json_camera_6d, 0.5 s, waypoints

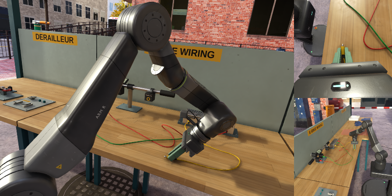R 92 212 667, -65 67 36, 24 -26 93, 11. Base. Camera 1208, 9 -95 -30
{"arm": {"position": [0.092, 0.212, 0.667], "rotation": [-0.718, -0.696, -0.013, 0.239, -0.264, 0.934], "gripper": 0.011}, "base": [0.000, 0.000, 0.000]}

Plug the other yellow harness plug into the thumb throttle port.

{"arm": {"position": [0.094, 0.143, 0.673], "rotation": [-0.664, -0.735, 0.135, 0.434, -0.232, 0.870], "gripper": 0.000}, "base": [0.000, 0.000, 0.000]}
